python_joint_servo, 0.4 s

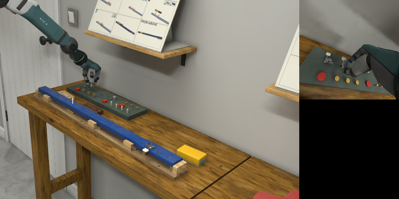R joints -83 53 81 8 13, 118 693 939, -13 4 -99, 29 96 0, 5, tips 15 32 124, 15 60 126, 7 45 62. Torso joints 709. Base. Camera 1420 -259 1547, -64 66 -39, 71 71 5
arm.servo_j([-1.455, 0.933, 1.412, 0.136, 0.227])
arm.gripper.move(0.005)
arm.move_thumb(0.015, 0.032, 0.124)
arm.move_index(0.015, 0.060, 0.126)
arm.move_middle(0.007, 0.045, 0.062)
torso.move(0.709)
base.move(0.000, 0.000, 0.000)

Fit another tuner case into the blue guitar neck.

arm.servo_j([-1.416, 0.707, 1.805, -0.027, 0.227])
arm.gripper.move(0.000)
arm.move_thumb(0.017, 0.051, 0.118)
arm.move_index(0.019, 0.041, 0.119)
